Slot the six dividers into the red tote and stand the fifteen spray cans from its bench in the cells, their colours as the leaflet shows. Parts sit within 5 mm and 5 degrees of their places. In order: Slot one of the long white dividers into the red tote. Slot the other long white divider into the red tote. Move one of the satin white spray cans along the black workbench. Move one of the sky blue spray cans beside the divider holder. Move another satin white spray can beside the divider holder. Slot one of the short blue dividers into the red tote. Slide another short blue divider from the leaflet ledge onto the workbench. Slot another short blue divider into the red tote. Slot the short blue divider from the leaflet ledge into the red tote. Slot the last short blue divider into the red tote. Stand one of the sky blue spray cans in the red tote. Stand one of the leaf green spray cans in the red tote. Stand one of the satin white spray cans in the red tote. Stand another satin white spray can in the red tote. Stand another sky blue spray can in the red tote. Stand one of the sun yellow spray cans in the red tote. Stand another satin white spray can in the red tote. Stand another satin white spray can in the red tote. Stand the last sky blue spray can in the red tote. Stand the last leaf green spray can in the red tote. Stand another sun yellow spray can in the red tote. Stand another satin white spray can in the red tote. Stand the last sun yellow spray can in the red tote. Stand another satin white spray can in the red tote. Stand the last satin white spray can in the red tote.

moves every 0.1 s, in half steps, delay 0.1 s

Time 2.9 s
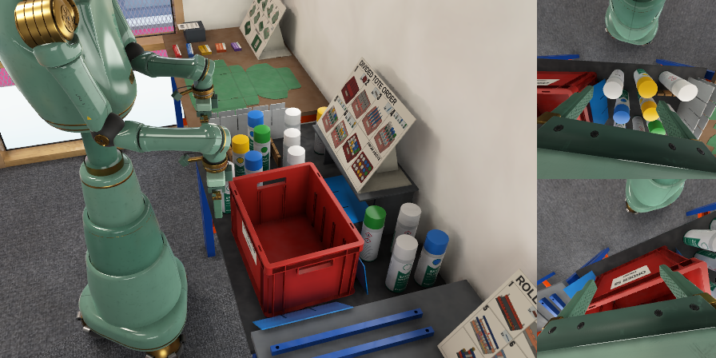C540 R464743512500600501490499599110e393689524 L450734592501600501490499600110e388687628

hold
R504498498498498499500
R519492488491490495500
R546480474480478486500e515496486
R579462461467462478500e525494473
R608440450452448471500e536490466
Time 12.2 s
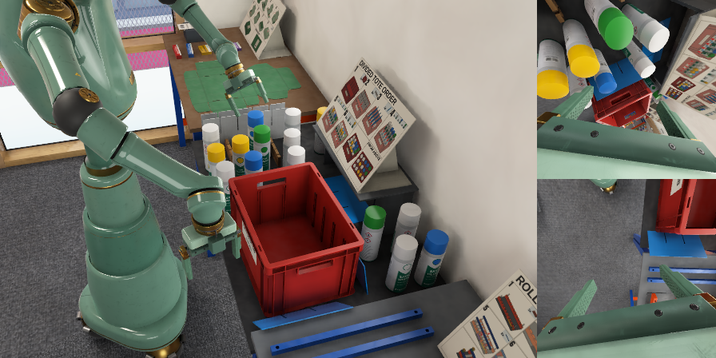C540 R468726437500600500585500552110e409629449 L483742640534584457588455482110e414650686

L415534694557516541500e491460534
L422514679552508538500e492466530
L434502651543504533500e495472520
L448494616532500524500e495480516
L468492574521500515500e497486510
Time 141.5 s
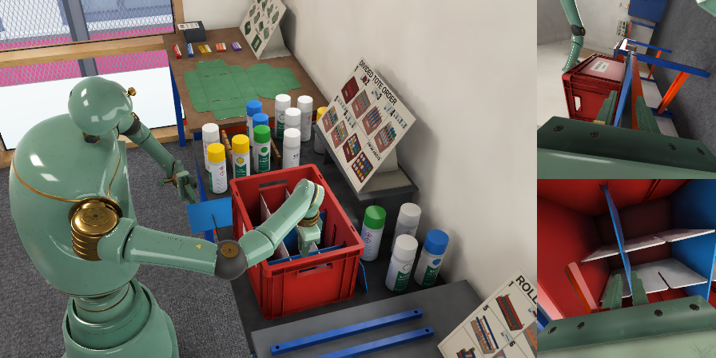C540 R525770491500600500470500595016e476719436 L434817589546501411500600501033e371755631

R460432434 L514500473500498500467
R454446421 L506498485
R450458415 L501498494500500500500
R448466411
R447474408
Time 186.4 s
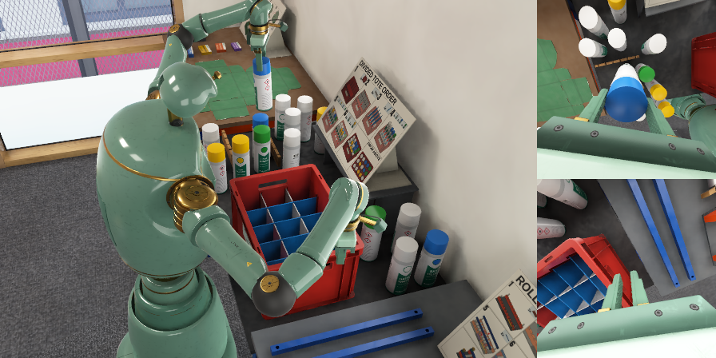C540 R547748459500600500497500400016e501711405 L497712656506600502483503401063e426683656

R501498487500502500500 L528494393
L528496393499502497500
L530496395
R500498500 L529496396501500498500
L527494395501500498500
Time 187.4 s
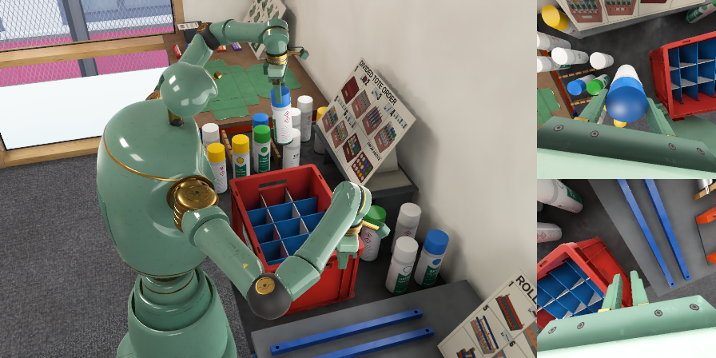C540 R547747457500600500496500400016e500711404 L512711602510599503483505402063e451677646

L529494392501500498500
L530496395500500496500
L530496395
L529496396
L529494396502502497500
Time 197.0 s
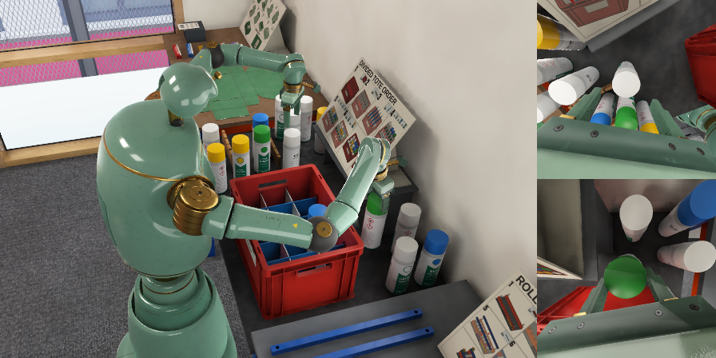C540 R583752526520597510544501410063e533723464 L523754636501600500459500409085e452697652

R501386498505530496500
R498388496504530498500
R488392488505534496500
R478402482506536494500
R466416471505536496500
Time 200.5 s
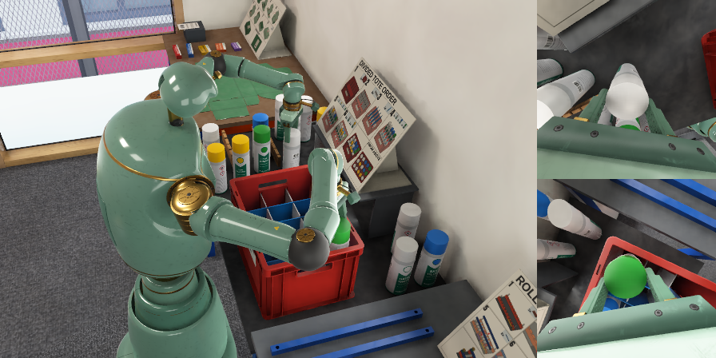C540 R549755491519597487442500418063e521702427 L523773636501600501458501409063e453706653

R502556501 L498502499500500500500
R497548501
R497542501
R497534501
R498522499
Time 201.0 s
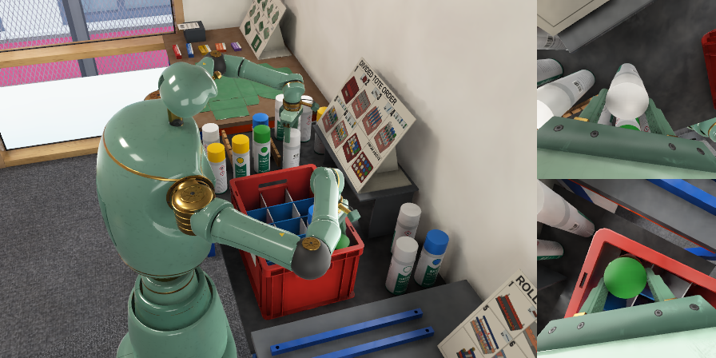C540 R549769491519597486442500418063e522709428 L523773636501600501458501409063e454706653

R498510499
hold
hold
R499498502500498500510
R499498502500498500504
R500486500 L500488500
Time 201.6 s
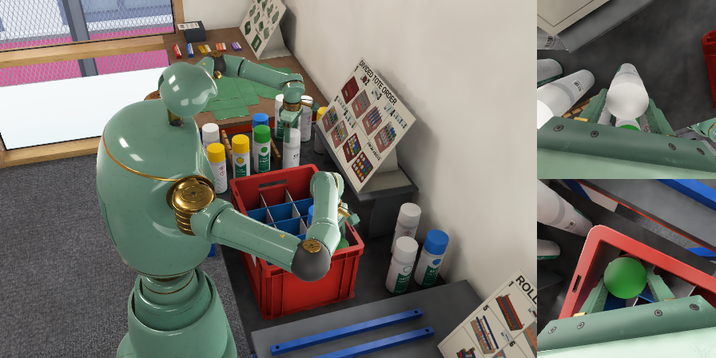C540 R549771491519597486443499418073e522710428 L523773636501600501458501409063e454706653

R500462500 L498464499
R500440500 L500430500498498499500
R504428498 L499402497499498497500
R531438499500492500505 L500390493
R570468504499482502500 L501390487500500496500
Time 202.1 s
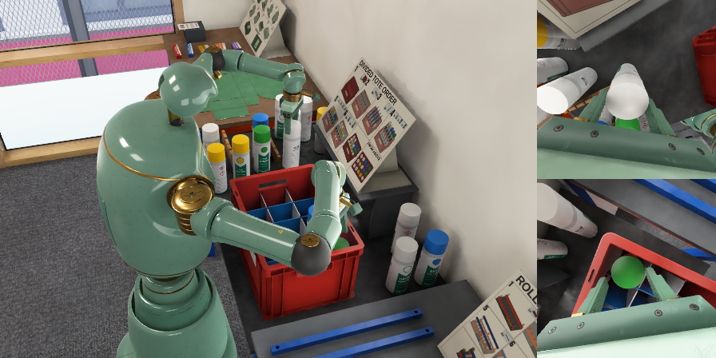C540 R551758491519597487444500417067e522703428 L523758636501600500459501409063e452698652

R595490505501476503504 L503394476500500496500
R602498505500474500500 L504398465500500496500
R603498503501472498504 L503402451500500496500
R602496505501472498500 L503410439501498494500
R602496505501474498504 L502420429503498495500
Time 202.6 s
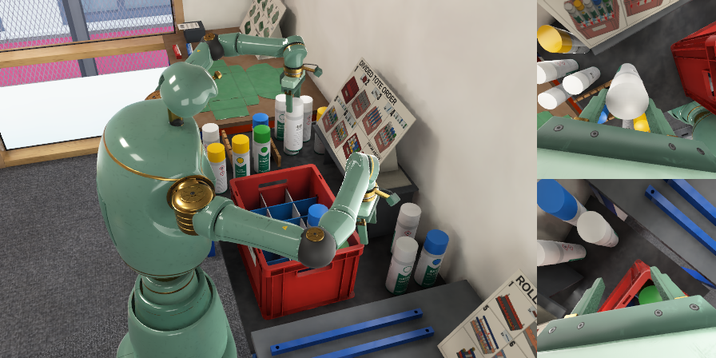C540 R577755493519598491464499407080e527708438 L524731627505600501459502409063e454685648

R602498505499474497500 L503430420502500497500
R589498504499478497500 L504440411500500496500
R565498504500482496500 L504452407501500494500
R540498503500488496500 L502460402501500494500
R516500500 L502466399500500496500
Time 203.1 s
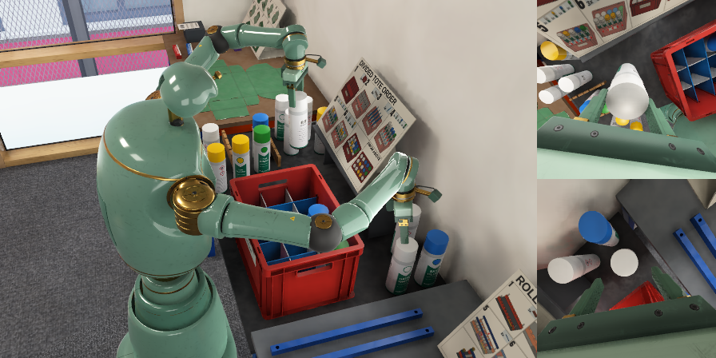C540 R599755494520598496484499401084e532710451 L525715604509600503460506409063e461676638

R503500499501500498503 L503474397500498496500
L503482397
L503488397502500497500
L504490395500500496500
L504494395500500496500
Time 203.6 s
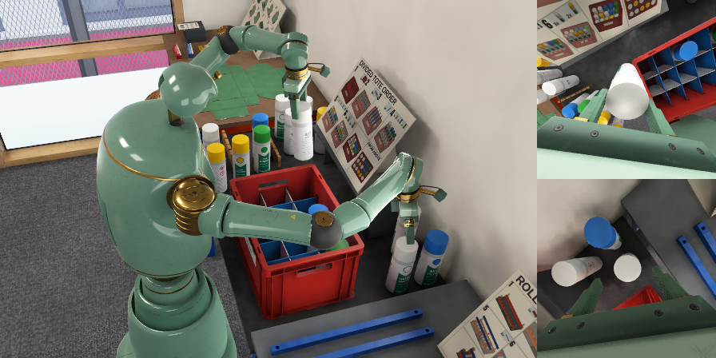C540 R600755494521598496485499401087e532711451 L526711576512599504461508408063e472672624

L504496395500500496500
L503496397
L504494400500500496500
L502496418
R498498499 L501496443
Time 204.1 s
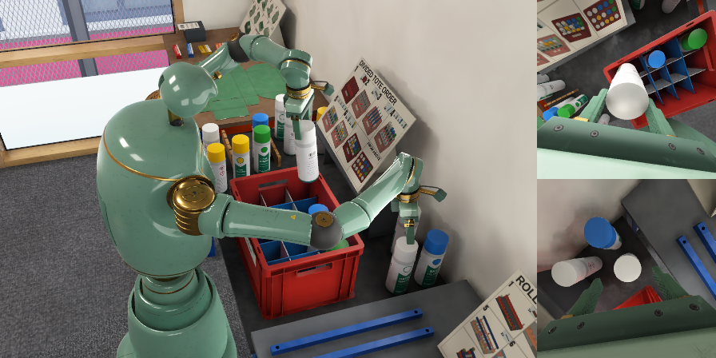C540 R600755494521598496484499401087e532711451 L527710548515599504462510408063e481670604

L501496470501500498500
L499498490
L498500499
hold
hold
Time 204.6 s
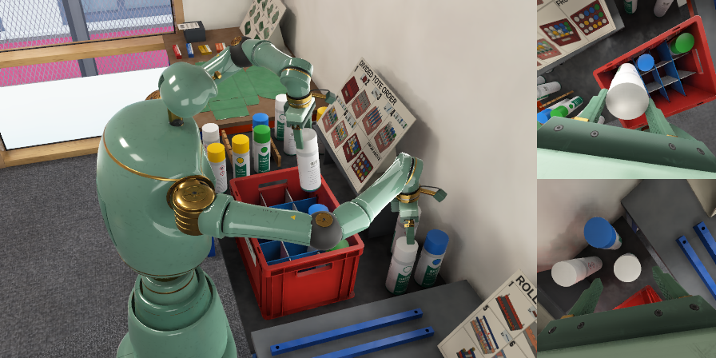C540 R600755494521598496484499401087e532711451 L527710543515599505462510408063e482670601

hold
R498522499 L499516497501500498500
R498548499 L499536495
R500568500499500497500 L500552496501500498500
R499572502 L499562497
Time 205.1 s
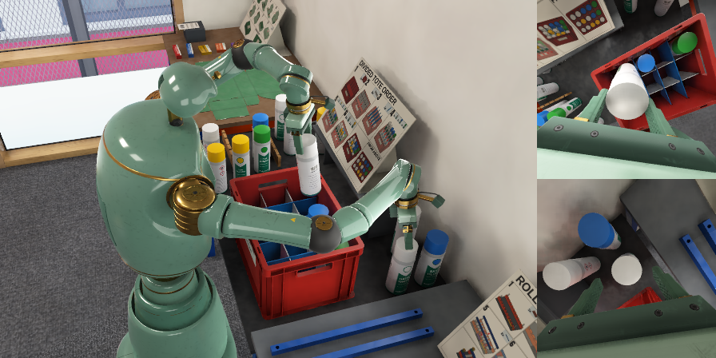C540 R600764494522598496484499401087e531715451 L528718542516599505462511408063e484674602

R497558501 L496568500
R497540501500500500460 L497568501e520552514
R497520501500500500460 L502564501499500502500e517548510
R499506502501500498460 L505562503499500506500
R500500500501500498490 L517570507496500514500
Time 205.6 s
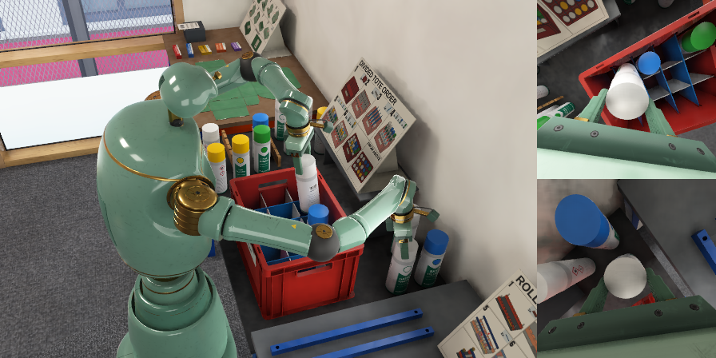C540 R600774494522597496484499401063e531720450 L528737542514599505462510408063e489686604

R500500500500500500490 L530580508493500519500
R500500500500500500490 L527586509494500518500
L518582506497500510500
L506568501
L500556500
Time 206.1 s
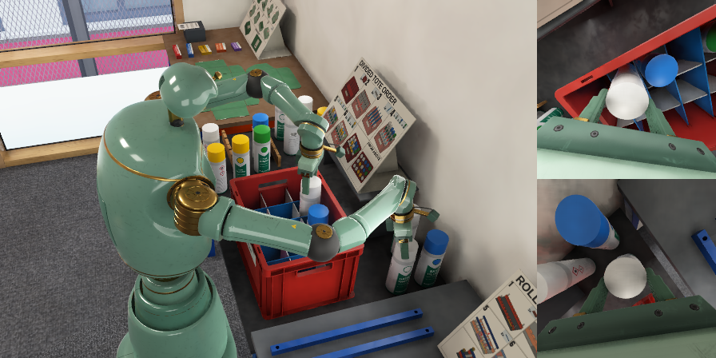C540 R600774494522597496484499401063e531720451 L534758544502600500461501408063e492698603

L499548502
L497542501
L498532499
L498522499
hold
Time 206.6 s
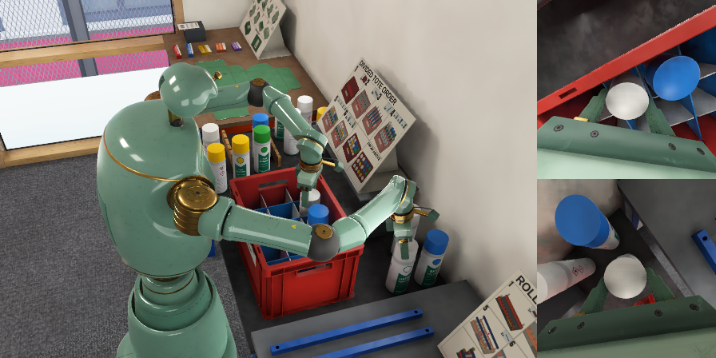C540 R600774494522597496484499401063e531720451 L534770544502600500461501408063e493707603

hold
L499502502
L500498500
hold
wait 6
L500496500500500500510
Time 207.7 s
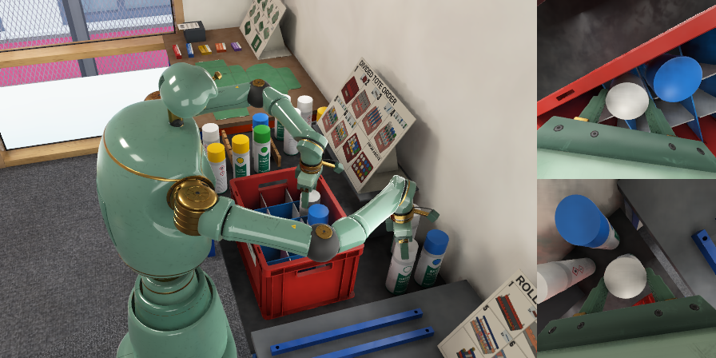C540 R600774494522597496484499401063e531720451 L534770544502600500461501408063e493707603

L500500500500500500503
L498500499
R499484502 L497484501
R499456502501498498500 L499460502
R499420502501490498500 L494440506
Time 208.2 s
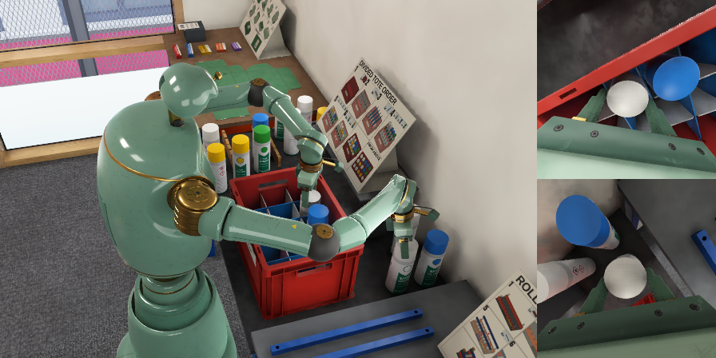C540 R600771494522597496485499401063e531719450 L534766544502600500461501408066e493705603

R497396501499482497500 L489428514
R494386506499476497500 L478440541
R487388513499474497500 L463468574501500503500
R478390522499470495500 L451486594
R469392528499466495500 L448490599
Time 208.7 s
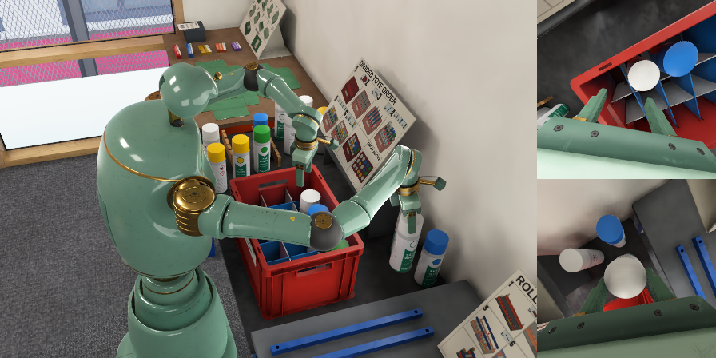C540 R598743496524597500507498400063e531707450 L527754558502600500461501408066e486697618

R456400535499464495500 L448490599
R447410543499464495500 L449492598
R437422551499464495500 L451492599
R430432559499462495500e493460500 L451490599
R423442564499462495500 L449490598
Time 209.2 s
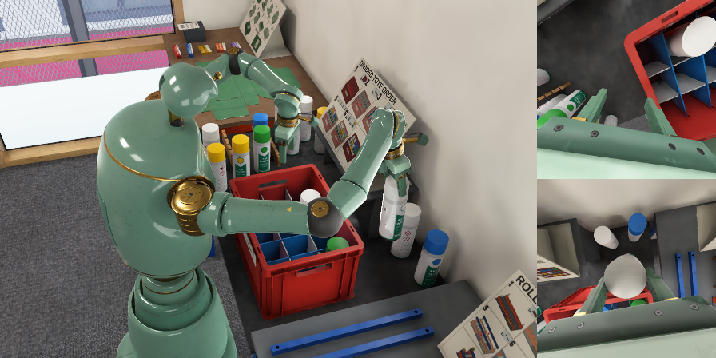C540 R584721508527596507539496408063e530696450 L515752585502600500461501408066e468695641

R417452565498464496500 L448490599
R415462568499464497500 L450490600
R413470569500464496500 L450490600
R413478569500466496500 L451492599
R410484570500468496500 L451492599
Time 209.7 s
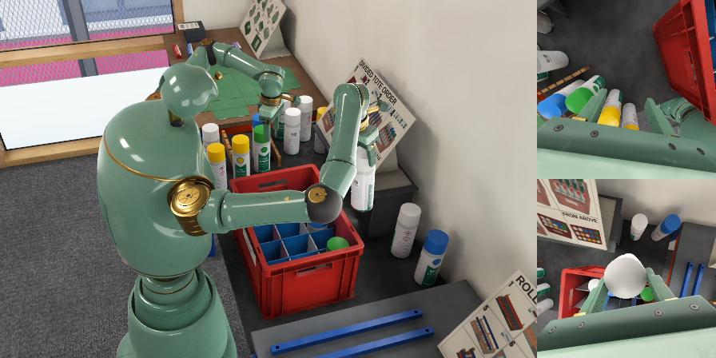C540 R564713524527595514564493424063e530691453 L503749609502600500461501408066e449695653

R409488572499468497500 L451490599
R410492570499470497500 L449490598501500503500
R412494571500470496500 L451490599
R410494570500470496500 L451490599
R412494566499470497500 L457492584
